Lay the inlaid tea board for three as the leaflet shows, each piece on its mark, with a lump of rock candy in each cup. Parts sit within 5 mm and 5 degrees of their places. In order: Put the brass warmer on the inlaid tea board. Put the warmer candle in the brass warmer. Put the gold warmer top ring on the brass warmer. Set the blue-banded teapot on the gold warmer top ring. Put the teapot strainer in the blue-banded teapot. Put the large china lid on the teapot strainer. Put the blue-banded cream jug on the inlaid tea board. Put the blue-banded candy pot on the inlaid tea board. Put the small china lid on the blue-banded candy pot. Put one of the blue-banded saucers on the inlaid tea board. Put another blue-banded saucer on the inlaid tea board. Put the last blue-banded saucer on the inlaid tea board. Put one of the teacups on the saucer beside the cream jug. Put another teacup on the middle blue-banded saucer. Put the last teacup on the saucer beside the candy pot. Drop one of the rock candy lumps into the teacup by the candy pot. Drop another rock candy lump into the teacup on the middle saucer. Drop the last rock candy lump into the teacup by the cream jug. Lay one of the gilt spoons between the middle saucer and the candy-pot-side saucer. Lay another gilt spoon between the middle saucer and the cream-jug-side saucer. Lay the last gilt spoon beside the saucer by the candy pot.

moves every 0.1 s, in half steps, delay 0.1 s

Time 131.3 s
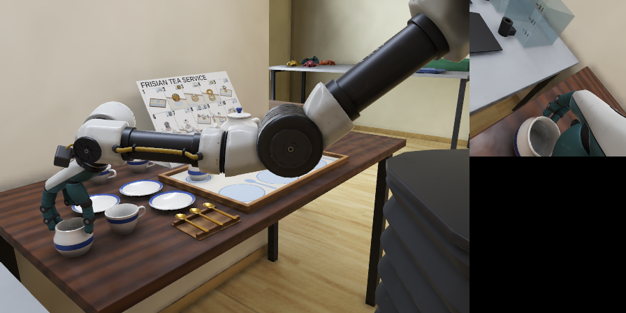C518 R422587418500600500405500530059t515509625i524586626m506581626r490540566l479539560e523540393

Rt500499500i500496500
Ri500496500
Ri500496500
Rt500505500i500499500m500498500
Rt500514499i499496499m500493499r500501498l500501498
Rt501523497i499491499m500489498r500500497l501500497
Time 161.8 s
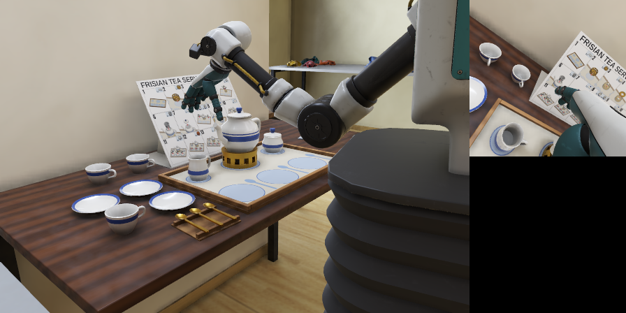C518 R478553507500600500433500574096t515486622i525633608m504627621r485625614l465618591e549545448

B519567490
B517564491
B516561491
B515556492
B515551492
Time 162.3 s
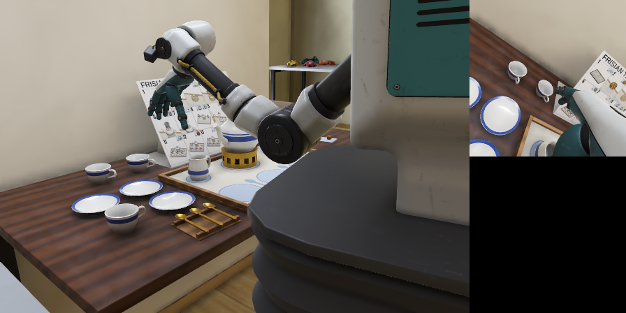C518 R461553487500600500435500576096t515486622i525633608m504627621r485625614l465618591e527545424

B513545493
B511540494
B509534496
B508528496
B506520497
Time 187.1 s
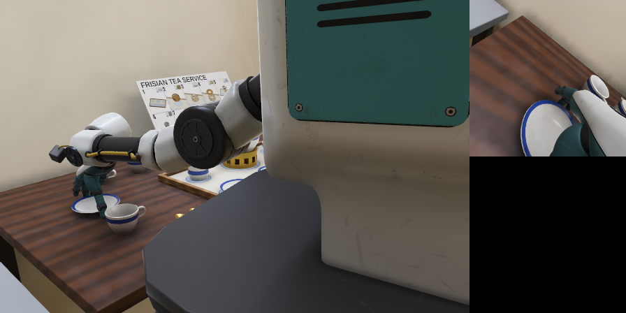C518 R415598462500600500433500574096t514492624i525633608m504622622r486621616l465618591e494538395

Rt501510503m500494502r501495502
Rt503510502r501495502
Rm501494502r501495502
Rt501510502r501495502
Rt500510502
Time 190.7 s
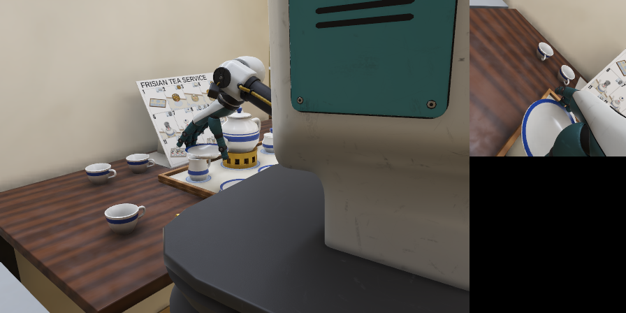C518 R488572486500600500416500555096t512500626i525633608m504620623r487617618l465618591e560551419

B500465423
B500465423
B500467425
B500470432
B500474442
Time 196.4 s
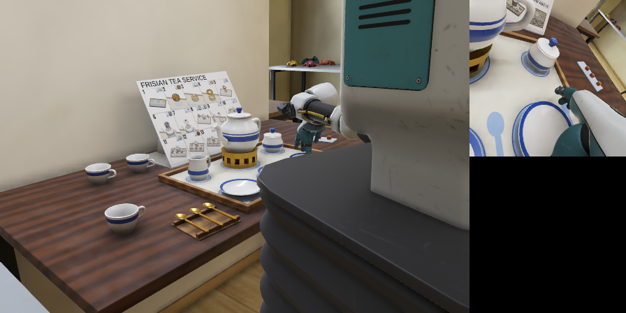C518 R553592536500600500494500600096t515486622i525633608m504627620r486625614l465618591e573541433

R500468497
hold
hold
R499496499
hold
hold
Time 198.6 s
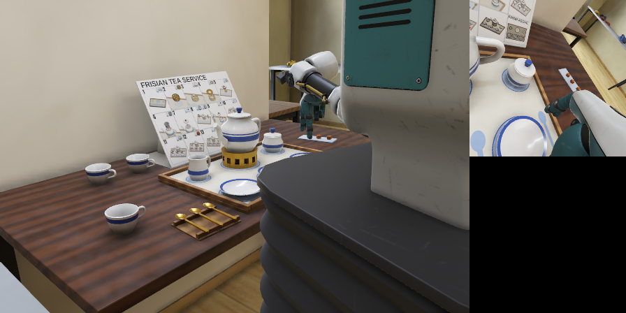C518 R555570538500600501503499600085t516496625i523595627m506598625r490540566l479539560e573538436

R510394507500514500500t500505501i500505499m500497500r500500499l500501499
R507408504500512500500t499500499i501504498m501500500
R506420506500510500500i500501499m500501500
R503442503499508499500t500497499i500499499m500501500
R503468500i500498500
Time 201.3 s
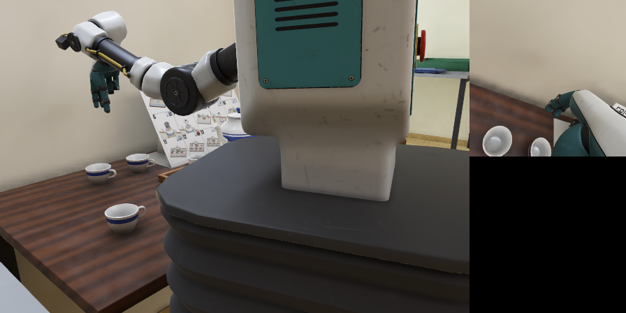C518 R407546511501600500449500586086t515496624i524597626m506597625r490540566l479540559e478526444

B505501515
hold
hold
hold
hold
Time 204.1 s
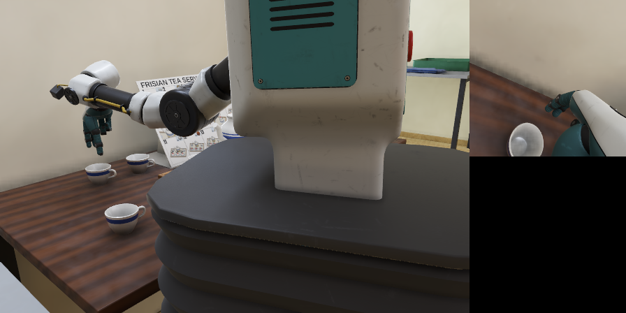C518 R402574511500600500448500585086t515496624i524597626m506597625r490540566l479540559e479536442

R500496497
hold
R503508497
R503530497
R503552497
R502560496
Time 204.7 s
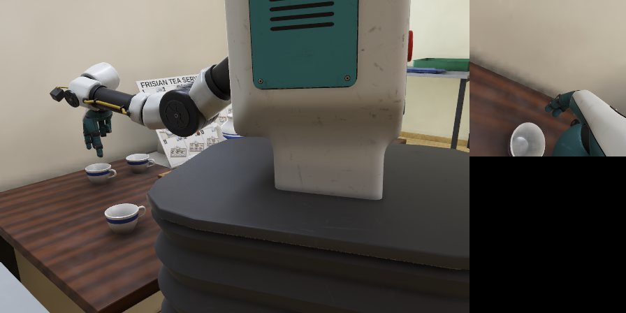C518 R402577511500600500447500585086t515496624i524597626m506597625r490540566l479540559e479536442

R502554496
R502544496
R500526497
R500510497
hold
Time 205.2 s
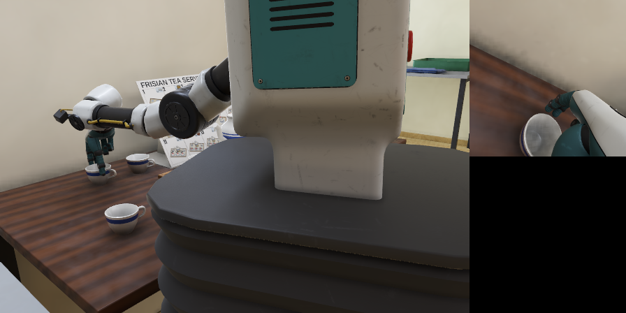C518 R402590511501600500447501585086t515496624i524597626m506597625r490540566l479540559e479537441

hold
R503496497
Rt500506500i500497500m500495500
hold
Rt500505500i500497500m500495500
Rt500505500i500497500m500495500
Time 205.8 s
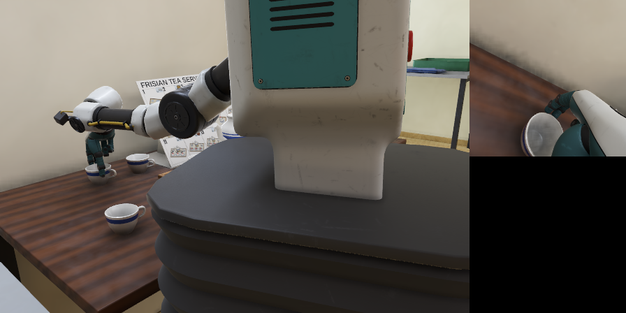C518 R402590511500600500447500585077t515501624i524594626m506593625r490540566l479540559e479537441

Rt500505500m500495500
Rt500505500i500497500m500495500
Rt500505500i500497500m500495500
Rt500505500m500495500
Rt500505500i500497500m500499500
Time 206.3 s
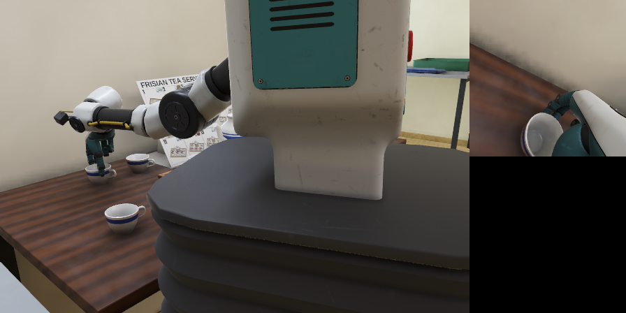C518 R402590511500600500447500585065t515508624i524590626m506586625r490540566l479540559e479537441

Rt500499500i500497500
hold
Ri500497500
Ri500497500
hold
Rt500503500i500501500
Rt500508500i500499500m500497500r500500499
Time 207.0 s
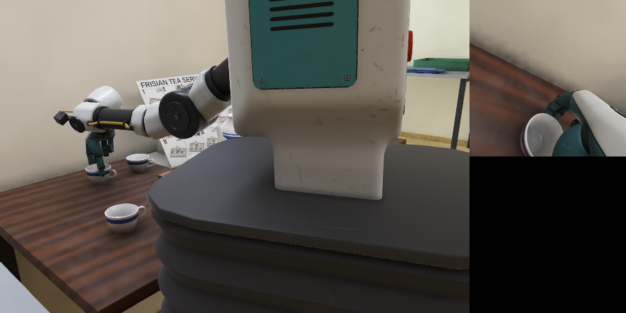C518 R402590511500600500447500585064t515506624i524585626m506586625r490540566l479540559e479537441

Rt500513500i500496500m500494499r500500497l500500497
Rt500513500i500494500m500493499
Ri500493500m500492499r500500497
Rt500512499r500500497l501501498
Rl501501498
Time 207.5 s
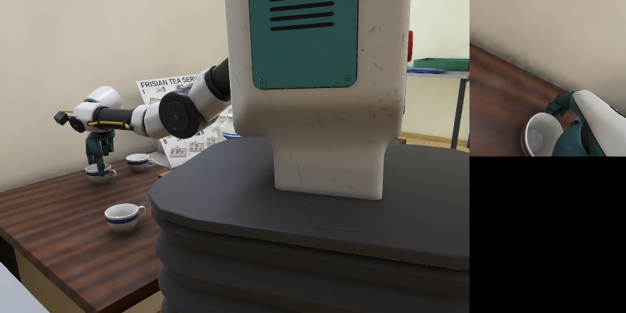C518 R402590511500600500447500585061t515509625i524586626m506585625r490540563l478540556e479537441

Rt501513499r500500497l501501498
Rl500500498
Rr500501497l500500498
hold
R501492499r500501498l500501498
R500478497
R501460499500498500500
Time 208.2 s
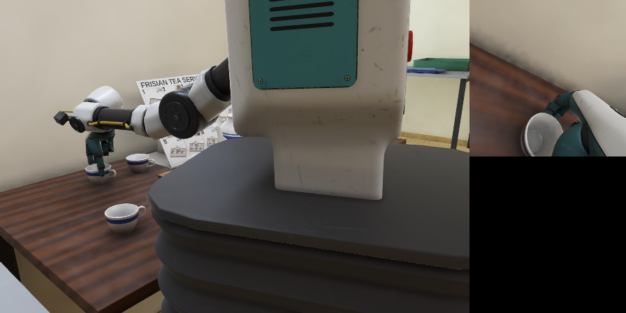C518 R402590511500600500447500585061t515509625i524585626m506585625r490541557l479541552e479537441

R506446497500484500500i499493499r499501499
R513446499500470500500
R524452496500462500500
R534462498500460500500
R544476497500458500500
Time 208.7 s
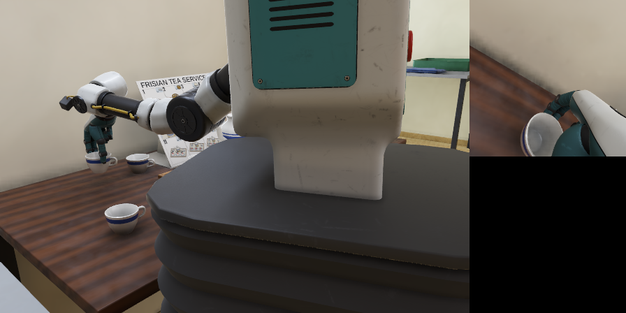C518 R404580511500600500435500576061t516509625i524585625m506585625r490542556l478542551e483539443

R548486498500458500500
R551492496500458500500
R548494495500460500500
R533496497499474501500
hold
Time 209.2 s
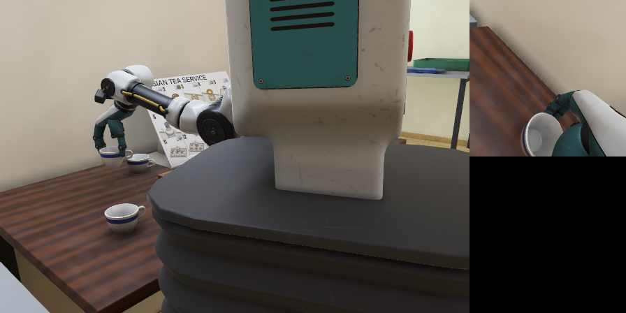C518 R415577510500600501413500549061t516509625i524585625m506585625r490542556l478542551e498545450

hold
hold
hold
hold
B494503499
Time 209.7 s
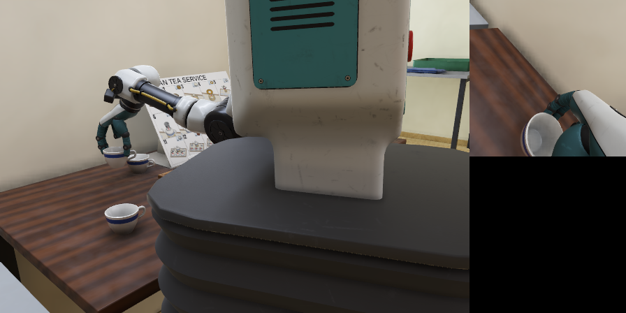C518 R416577510500600500411500545061t516509625i524585625m506585625r490542556l478542551e500546452

B484510498
B472517497
B461523495
B453528494
B446532493
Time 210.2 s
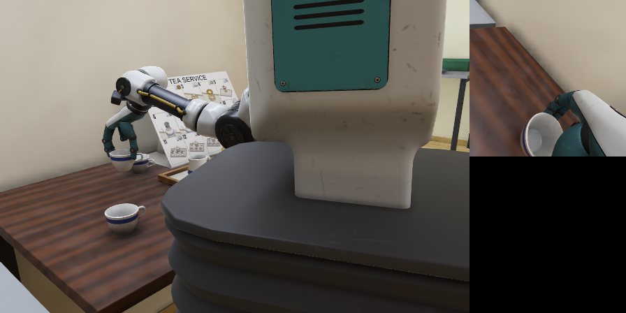C518 R425577502500600500411500546061t516509625i524585625m506585625r490542556l478542551e509546443

B442534492
B443534492
B446533493
B449530494
B457525494
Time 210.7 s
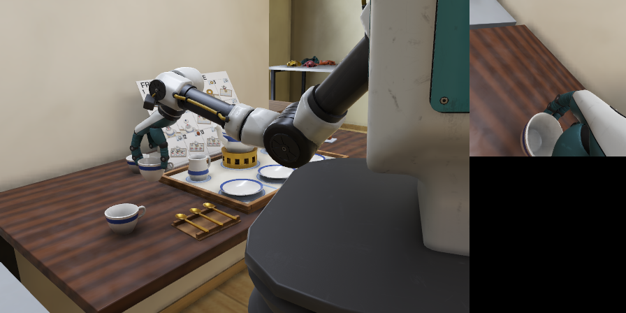C518 R448577482500600500412500548061t516509625i524585625m506585625r490542556l478542551e531546418

R500498500 B466520495
B478514497
B490506499
hold
hold
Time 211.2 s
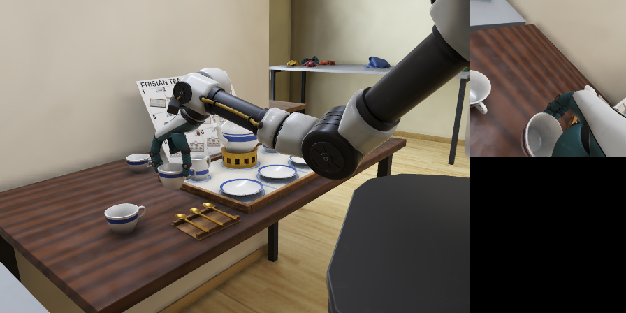C518 R464576466499600500413499549061t516509625i524585625m506585625r490542556l478542551e543545404

hold
hold
hold
hold
hold
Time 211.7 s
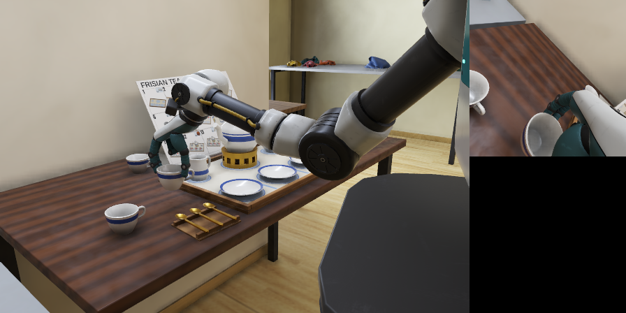C518 R463577467500600500413500549061t516509625i524585625m506585625r490542556l478542551e543546405

hold
hold
hold
R525494506500490500500
R552494514500480500500
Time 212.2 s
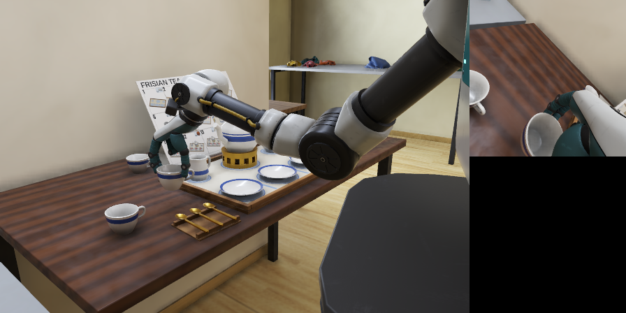C518 R462577467500600500413500549061t516509625i524585625m506585625r490542556l478542551e543546405

R581494527500470500500
R594492532500466500500
R604492536500462500500
R607492536500460500500
R604492534499460501500
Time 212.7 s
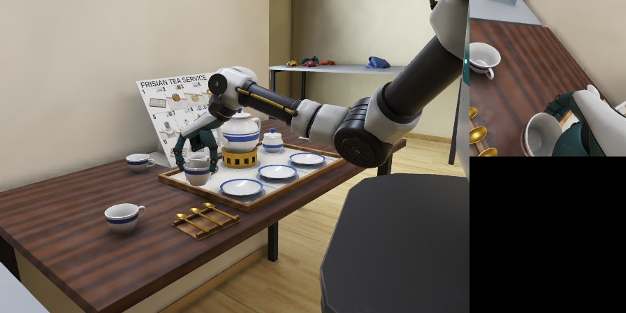C518 R480577473500600500404500528061t516509625i524585625m506585625r490542556l478542551e562543416

R598490533499462501500t499513499i500494500r500501499
R586490529500466500500
R573492524500472500500
R545494512
R520496503500494500500
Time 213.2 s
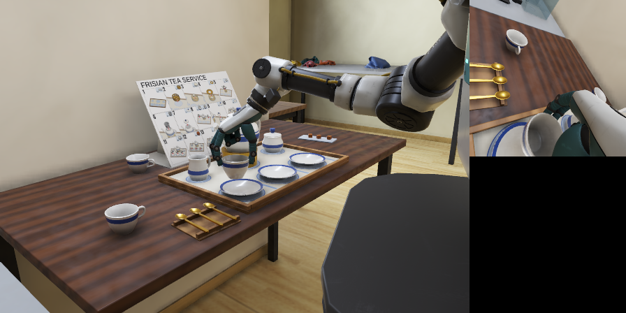C518 R502576481500600500400500498061t515509624i524585625m506585625r490543556l478542551e582530426

hold
hold
R500512497
R500528497t501513499i499494500
R499538496
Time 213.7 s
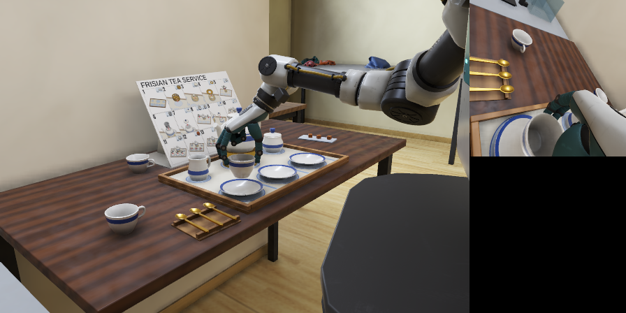C518 R504577482500600500400500495061t515509624i524585625m506585625r490543556l478542551e583529427

R497536497500500500500
R500528497
R500522497
hold
hold
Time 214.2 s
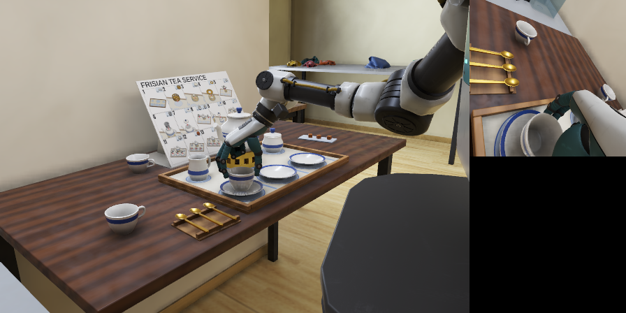C518 R504585482500600500400500495061t515509624i523585625m506585625r490543556l478542551e580533425

hold
R503496497t501510499i500495500m500495499
Rt500503500i500498500m500498500
Rt500499500i500501500m500501500
Rt500497500i500503500m500503500
Rt500496500i500506500m500505500
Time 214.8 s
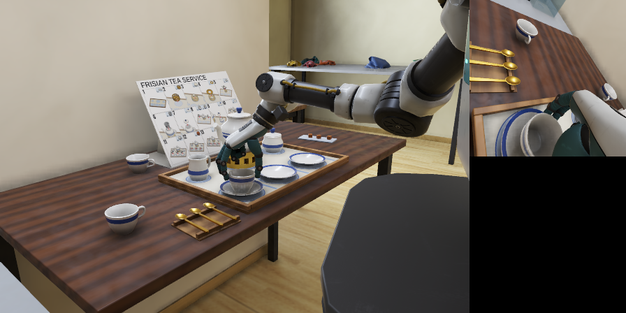C518 R504586482500600500400500495063t515508624i524585625m506586625r490543556l478542551e579533424

Rt500491500i500509500m500509500r500500503l501498502
Rt500493500i500506500m500507500r500499503l501498505
Rm500504500r500498507l500499504
Rr500500504l500499503
Rr500499503
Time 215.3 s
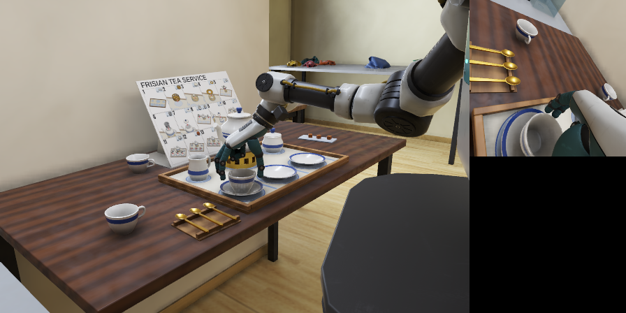C518 R504586482500600500400500495080t515499624i524594625m506595625r490541560l479540555e580533424

Rr500500502l500500502
Rr500500502l500500502
Rr500500502
Rr500500502l501500502
R500482497t500497500i500503500m500503500
R500456497500502500500
R492438491500512500500t500498500r500499501
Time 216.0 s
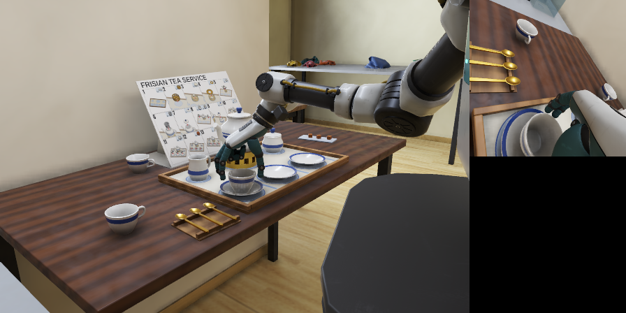C518 R504586482500600500400500495082t515498624i524595625m506595626r490541565l479539559e580533425

R476436478500526500500
R456454462500538500500
R440474455500542500500
R433492450500542500500
R429496449500542500500
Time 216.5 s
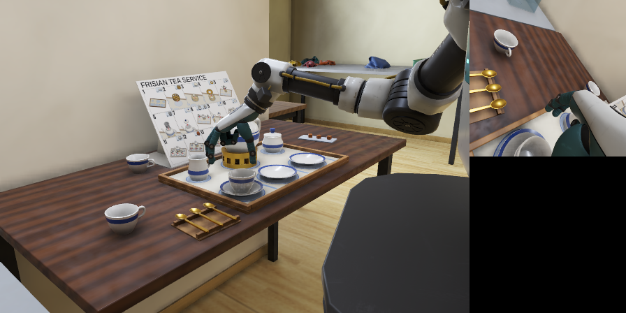C518 R497575477500600500401500517086t515496624i524597625m506598625r490540566l479539559e582534424

R429496449500542500500
R429496449501542501500
R432496449501542501500
R432496449500542500500
R433496450501542499500
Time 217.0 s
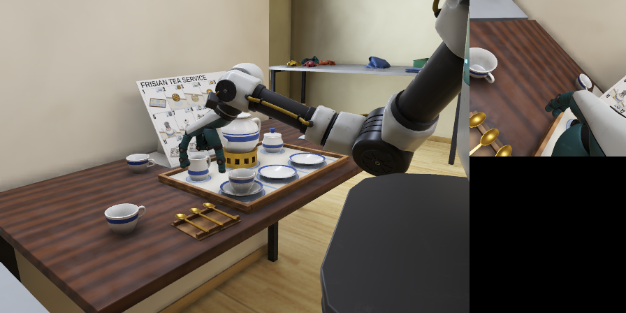C518 R480574465499600500413500550086t515496624i524597625m506598625r490540566l479539559e565549410

R430496450501542499500
R432498449501542499500
R432496449501542499500
R433498450501540499500
R432496449501540499500
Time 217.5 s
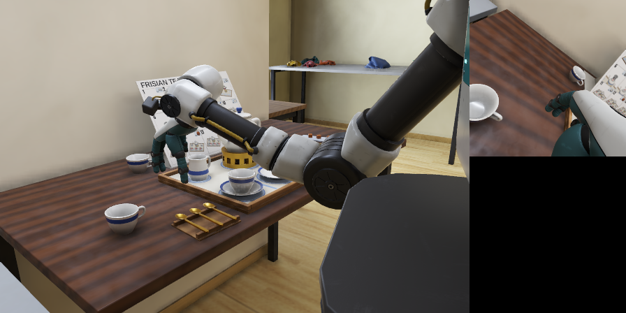C518 R463574453500600499436500577086t515496624i524597625m506598625r490540566l479539559e541553391

R432498449500542500500
R432496449500542500500
R433496450501542501500
R436494453503538500500
R454496464501528499500
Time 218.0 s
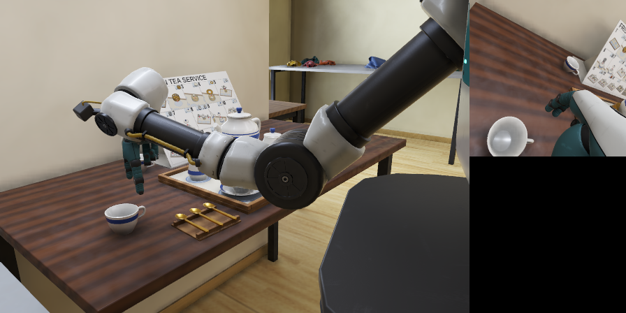C518 R446574442500600499466501594086t515496624i524597625m506598625r490540566l479539559e521546377

R475496480500516500500
hold
R501496499
hold
hold
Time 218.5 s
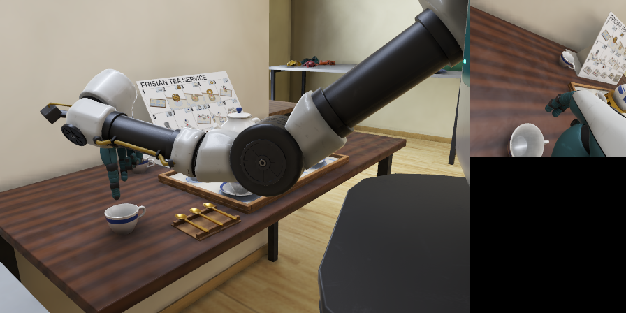C518 R440574437500600500479500598086t515496624i524597625m506598625r490540566l479539559e515540374

hold
R502498496
hold
hold
R501498499
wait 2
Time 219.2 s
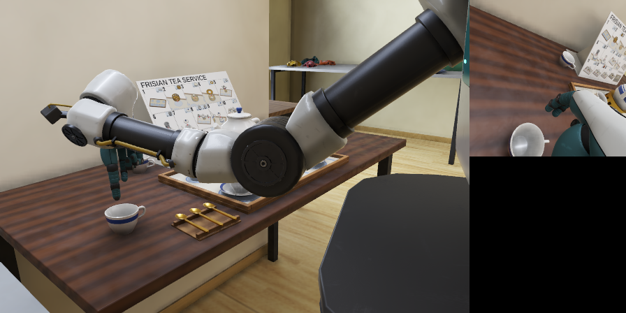C518 R440575437500600500479500598086t515496624i524597625m506598625r490540566l479539559e515541374

R501518499
R501542499
R503560497
R501556499
R500548497
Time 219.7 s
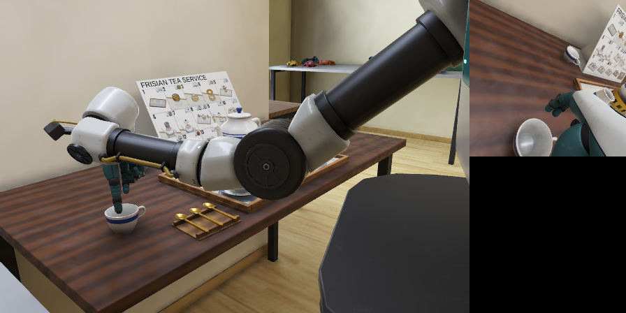C518 R440583437500600500479500598086t515496624i524597625m506598625r490540566l479539559e516542374

R500536497
R500518497
hold
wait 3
Rt500506500i500495500m500495500
hold
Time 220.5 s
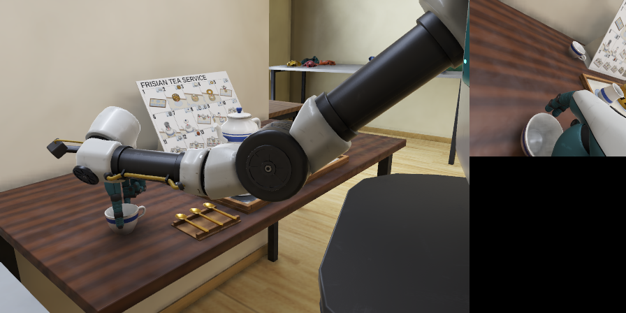C518 R440590437500600500479500598086t515496624i524597625m506598625r490540566l479539559e516542374

Rt500505500i500495500m500495500
Rt500505500i500495500m500495500
Rt500505500i500495500m500495500
Rt500505500i500495500m500495500
Rt500505500i500495500m500495500
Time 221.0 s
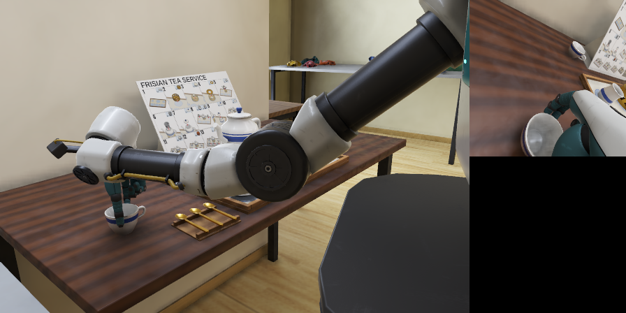C518 R440590437500600500479500598069t515505624i524589625m506589625r490540566l479539559e516542374

Rt500505500i500495500m500495500
Rt500499500i500495500m500495500
Rt500503500i500499500m500499500
Rt500509500i500498500m500498499r500501498l500500499
Rt501516500i499496500m500496499r500500497l500500497
Ri499494500m500494499r500500497l501500497
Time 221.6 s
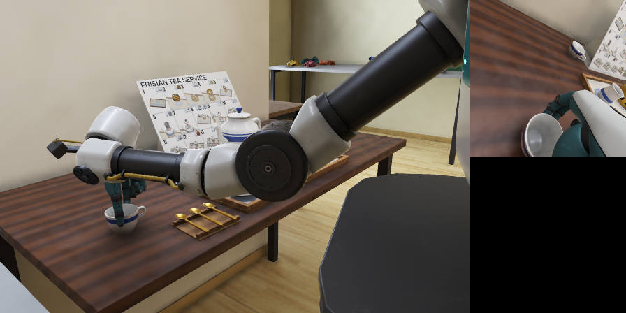C518 R440590437500600500479500598063t515507624i524585625m506585626r490540566l479539559e516542374

Rt501514499i499492500m500493499r500500497
Rm500492499r500500497l501501498
Rr500500497l500500498
Rr500500497l500500498
Rm500493499r500501497l500500498
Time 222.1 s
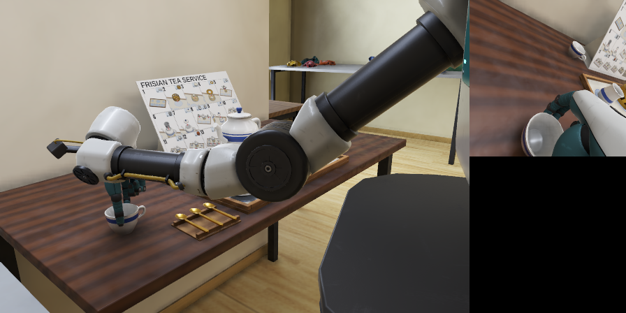C518 R440590437500600500479500598061t515509624i524584626m506585625r490540561l479540555e516542374

hold
Rr500501498l500501498
hold
R501494499
Rr500501499l500501499
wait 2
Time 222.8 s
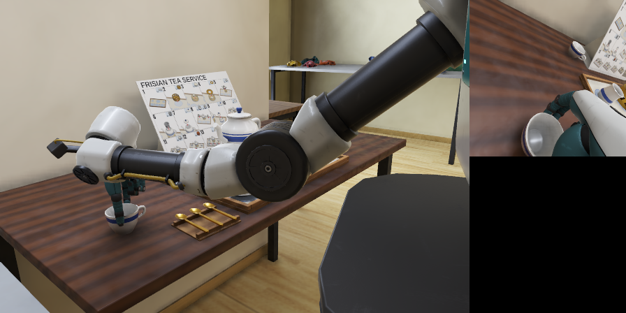C518 R440590437500600500479500598061t515509624i524584626m506585625r490542557l478541551e516542374

R503478497r499501499
R503458497
R506432500500498500500
R513418507
R533412526500498500500
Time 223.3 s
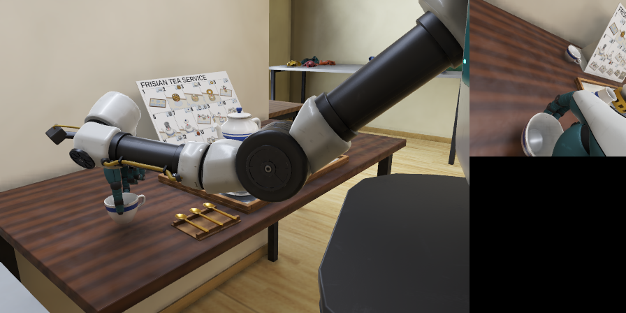C518 R441582438500600500478500598061t515509624i524584626m506585625r490543556l478542551e516542374

R556420544
R578446558501498499500
R588472566
R593490571500496500500
R592494573
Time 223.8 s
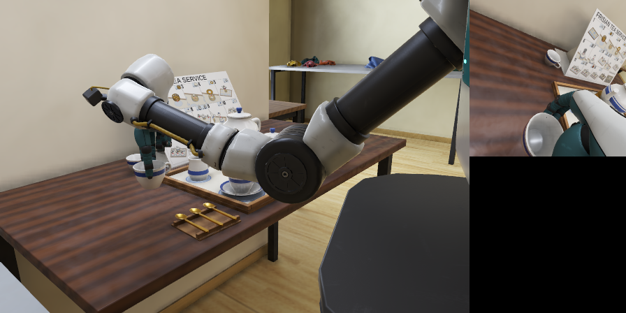C518 R454569448500600500477500597061t515509624i524584626m506585625r490543556l478542551e524546382

R592494573
R595496573501498499500
R593496571
R595496573
R593494571500498500500
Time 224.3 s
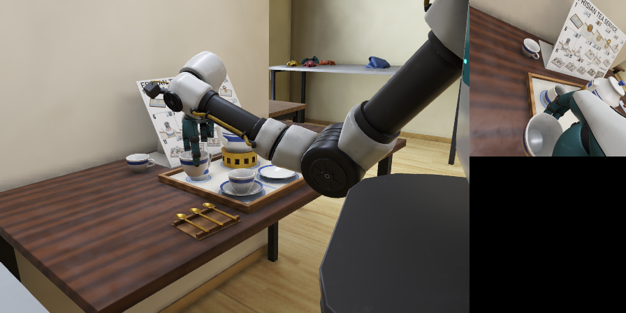C518 R476569467500600500475500597061t515509624i524584626m506585625r490543556l478542551e543551398

R595494573
R595494573500496500500
R592494573
R593496571500498500500
R595496573500498500500
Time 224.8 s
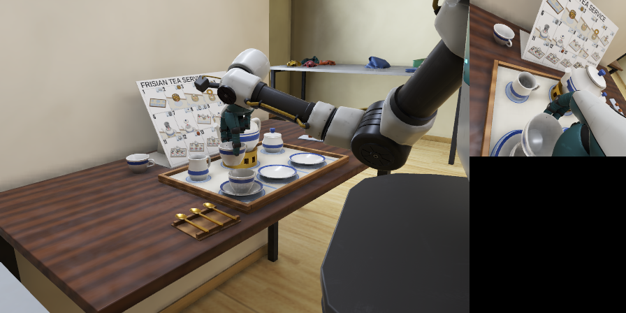C518 R501569487500600500473500596061t515509624i524584626m506585625r490543556l478542551e567545414

R593498571
R592500570500498500500
R589506567
R582514563500498500500
R563526548
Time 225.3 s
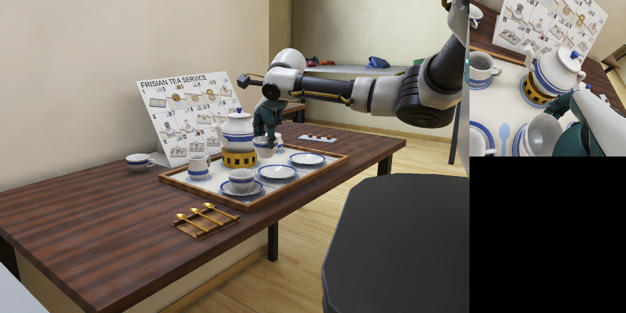C518 R523570504500600499471501596061t515509624i524584626m506585625r490543556l478542551e589530425

R546534534501498501500
R522526515
R510508504
R500498497501500499500
hold
